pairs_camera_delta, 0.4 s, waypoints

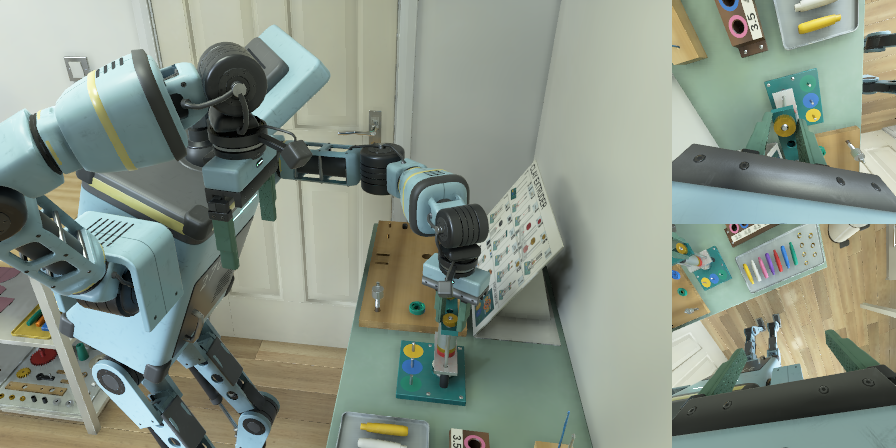R -113 13 745, 2 85 52, -30 50 -81, 110. L 218 181 1068, 2 85 52, -80 -30 52, 33. Base. Camera 904, -2 -85 -52

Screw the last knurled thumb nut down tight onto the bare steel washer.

R: position x=+0 y=+0 z=+0 rotation rx=+0.0 ry=+0.0 rz=+0.0 | L: position x=-1 y=+0 z=+0 rotation rx=-1.2 ry=-43.5 rz=-26.3 | base forward=+0 left=+0 turn_left=+0.0
